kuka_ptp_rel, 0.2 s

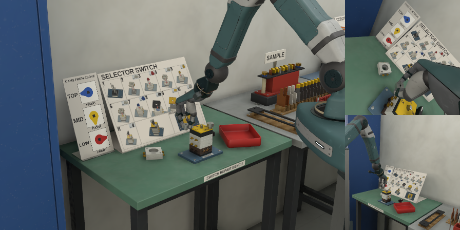R joints 53 38 119 -15 0, 389 -407 131, 0 0 -100, 61 -79 0, 9, tips 15 30 124, 15 63 126, 7 45 63. Torso joints 777. Base. Camera 698 1120 757, -16 -92 -36, -99 17 0

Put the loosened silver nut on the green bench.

PTP_REL {A1 -4.52, A2 2.47, A3 0.10, A4 -2.59, A5 0.13}
GRIP(0.0)
